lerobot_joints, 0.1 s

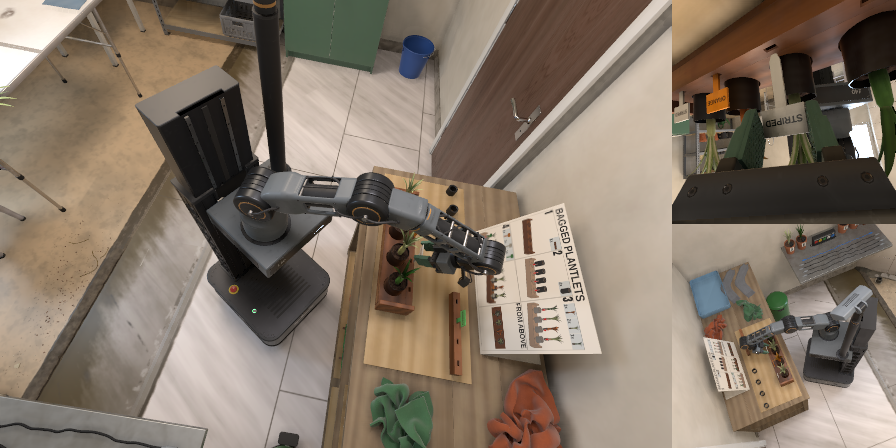R joints -26 59 52 10 110 -166, 489 240 149, -66 -13 -74, 20 -98 0, 44. Torso joints 518. Base. Camera 468 -260 965, -25 41 -88, 74 67 11
{"j1.pos": -25.6, "j2.pos": 58.5, "j3.pos": 52.3, "j4.pos": 10.1, "j5.pos": 110.0, "j6.pos": -166.0, "grip.pos": 46, "t1.pos": 518.1, "forward.pos": 0.0, "left.pos": 0.0, "turn_left.pos": 0.0}

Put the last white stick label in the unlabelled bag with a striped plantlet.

{"j1.pos": -27.0, "j2.pos": 57.8, "j3.pos": 54.1, "j4.pos": 8.4, "j5.pos": 109.3, "j6.pos": -168.8, "grip.pos": 36, "t1.pos": 518.1, "forward.pos": 0.2, "left.pos": 0.0, "turn_left.pos": 0.0}
